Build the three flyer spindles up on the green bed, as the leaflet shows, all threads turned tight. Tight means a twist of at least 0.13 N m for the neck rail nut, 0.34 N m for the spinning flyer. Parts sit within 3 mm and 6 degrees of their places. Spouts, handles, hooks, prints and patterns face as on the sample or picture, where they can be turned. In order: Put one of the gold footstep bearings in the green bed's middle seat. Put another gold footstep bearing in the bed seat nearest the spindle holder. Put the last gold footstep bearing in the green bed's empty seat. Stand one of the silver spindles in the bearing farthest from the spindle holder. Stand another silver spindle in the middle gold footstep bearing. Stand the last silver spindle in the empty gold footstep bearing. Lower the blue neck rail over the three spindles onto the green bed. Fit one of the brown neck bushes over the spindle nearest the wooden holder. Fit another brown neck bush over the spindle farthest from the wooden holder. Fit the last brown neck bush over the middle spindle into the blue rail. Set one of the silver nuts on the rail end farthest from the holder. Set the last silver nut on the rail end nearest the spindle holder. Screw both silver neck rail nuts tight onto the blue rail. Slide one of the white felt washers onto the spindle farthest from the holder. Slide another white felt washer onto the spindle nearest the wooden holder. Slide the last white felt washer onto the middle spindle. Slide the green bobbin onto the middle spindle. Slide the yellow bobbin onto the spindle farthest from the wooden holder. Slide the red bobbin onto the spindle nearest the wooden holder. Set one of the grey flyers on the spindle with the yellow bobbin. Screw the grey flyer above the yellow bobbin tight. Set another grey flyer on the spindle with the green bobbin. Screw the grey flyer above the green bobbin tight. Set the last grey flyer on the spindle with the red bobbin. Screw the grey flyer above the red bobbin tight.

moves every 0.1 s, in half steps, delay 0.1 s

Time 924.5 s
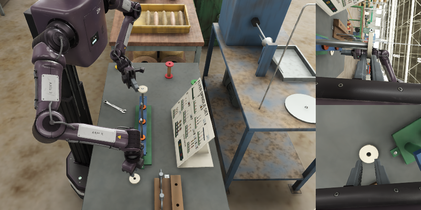C546 R480767395499600501543500590024e417662376 L479725488540500408500400500007e466674605

L498508501
L499506502
hold
L498500501
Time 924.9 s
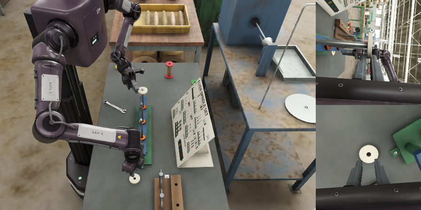C546 R480767395499600501543500590024e417662376 L480726489540500408500400500007e466674605

hold
hold
L498512501
L498528501
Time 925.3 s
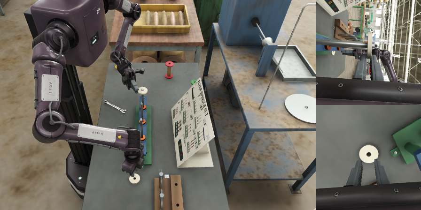C546 R480767395499600501543500590024e417662376 L479727488540500408500400500007e466674605

L499548502
L498562501
L498568501
L498568501e491536464
